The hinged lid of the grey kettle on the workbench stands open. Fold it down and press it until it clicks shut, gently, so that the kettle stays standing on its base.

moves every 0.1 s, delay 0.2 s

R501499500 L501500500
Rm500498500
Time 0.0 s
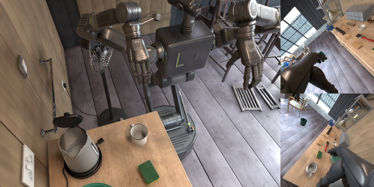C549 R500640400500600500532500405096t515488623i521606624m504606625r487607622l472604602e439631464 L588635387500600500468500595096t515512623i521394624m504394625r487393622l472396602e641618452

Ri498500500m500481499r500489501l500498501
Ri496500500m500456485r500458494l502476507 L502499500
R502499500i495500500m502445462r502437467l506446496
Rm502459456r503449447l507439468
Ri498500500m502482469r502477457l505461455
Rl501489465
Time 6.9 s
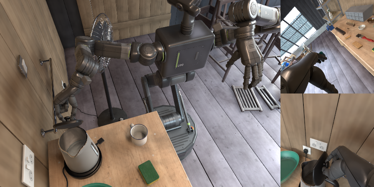C549 R425671363504588452407485465006t516532623i515562625m506544568r490541560l479540554e427661466 L588635387500600500468500595096t515512623i521394624m504394625r487393622l472396602e641618452

R506511481508497499500
R505513483508498498500
R505514486508499498500
R504514489507499499500
R503512492506499499500t500502500i501496499
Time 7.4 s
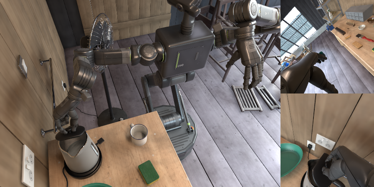C549 R428677353508594466409493459006t516532623i515562625m506544568r490541560l479540554e428667450 L588635387500600500468500595096t515512623i521394624m504394625r487393622l472396602e641618452

R502509495505500499500t500503500
R502507497505500500500m500501499r500501499
R502506498505500501500l500500499
R502506499504500501500i500495499
R501506500
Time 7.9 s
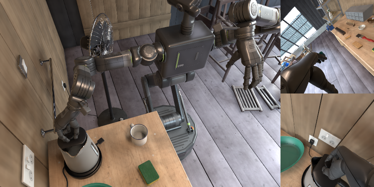C549 R429684349510597477410499457005t516533624i516562625m506544567r490541560l479540554e430671441 L589635387500600500468500595096t515512623i521394624m504394625r487393622l472396602e641618452

R501507501501500501500
R501509501
R500510501
R500510501
R500511500
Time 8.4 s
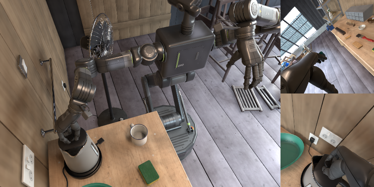C549 R430686349509598481410500457005t516534623i516563625m506544567r490542559l478540554e431672439 L589635387500600500468500595096t515512623i521394624m504394625r487393622l472396602e641618452

hold
hold
R501506500t500501500i500497500
R501501500t500501500i500500501
R501495500t500499500i500501500
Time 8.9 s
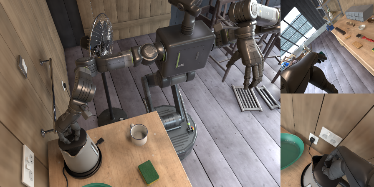C549 R429686349509598480410500457005t516534623i516563625m506544567r490542559l478540554e431672439 L589635388500600500468500595096t515512623i521394624m504394625r487393622l472396602e641618452

R501489501t500498500i500502500
R501480503497500500500t500498500i500503500
R502473505495500500500t500499500i500503500
R503467510493500501500t500491500i500508499m500500502r500500502l500500502
R503463515492500501500t499485500i499513499m500498504l500500503
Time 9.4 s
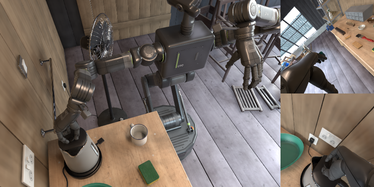C549 R429683349509598481410500457010t516530624i516565626m506544567r490542559l478540554e432673437 L588635387500600500468500595096t515512623i521394624m504394625r487393622l472396602e641618452

R502460523491500501500t499481501i499516500m500500505l500500503
R503462529491500501500m500500505r500500502l500500502
R503465534491500501500t500492500l500500502
R504469536491500500500m500500502r499500502
R504475534492500500500r499500502e494491535
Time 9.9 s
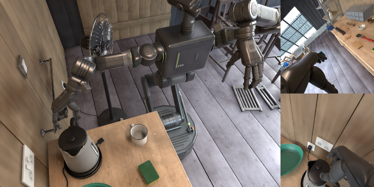C549 R430664357508594467410492457036t515512625i515583626m506544572r490542562l478540557e429670443 L589635387500600500468500595096t515512623i521394624m504394625r487393622l472396602e641618452

R504482527494500500500m500500501l501500501
R503491515496500500500
Rr500499501
R501499499l500499501
hold
